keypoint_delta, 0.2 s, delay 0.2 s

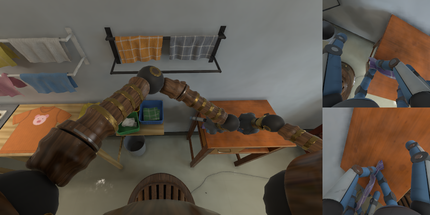R 514 772 410, -1 89 46, -33 44 -84, 0, tips 0 -14 178, 116 0 177, 2 5 179, -115 0 177. L 316 774 411, 0 89 46, 33 -43 84, 0, tips 0 10 177, 116 0 177, -1 -9 176, -127 0 173. Base. Head 0 54. Camera 859, 0 82 58, 100 0 0

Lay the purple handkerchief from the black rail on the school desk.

R501527455500496506497501499t500507496i500500500m498489493r500500500 L501527453502495509499500502t500495497i500500500m501506496r497500498 B500500500
